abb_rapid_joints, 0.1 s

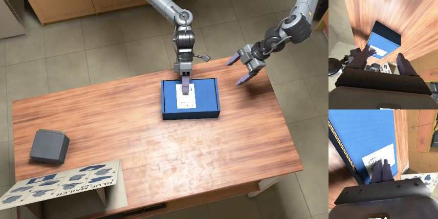R joints -4 -1 -46 86 46 -34 93, 459 -19 97, 75 -2 -66, 66 -1 75, 6. L joints 24 45 -36 100 -70 -16 43, 447 172 199, 13 -53 -84, 95 31 -5, 80. Torso joints 785. Base. Camera 1067 -110 1343, -39 0 -92, 5 100 -2
T_ROB_R: MoveAbsJ [-4.4,-0.8,-46.1,85.9,45.7,-34.5,92.8], vmax, fine, tool0;
T_ROB_R: g_MoveTo 6.3;
T_ROB_L: MoveAbsJ [24.3,44.8,-36.1,100.4,-69.7,-15.7,42.7], vmax, fine, tool0;
T_ROB_L: g_MoveTo 80.1;
Set_torso [785.3];
Set_base [0.0,0.0,0.0];

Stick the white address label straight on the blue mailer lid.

T_ROB_R: MoveAbsJ [-6.1,-0.4,-46.9,88.2,47.4,-34.6,91.3], vmax, fine, tool0;
T_ROB_R: g_MoveTo 8.2;
T_ROB_L: MoveAbsJ [24.2,44.9,-36.0,100.5,-69.7,-15.7,42.8], vmax, fine, tool0;
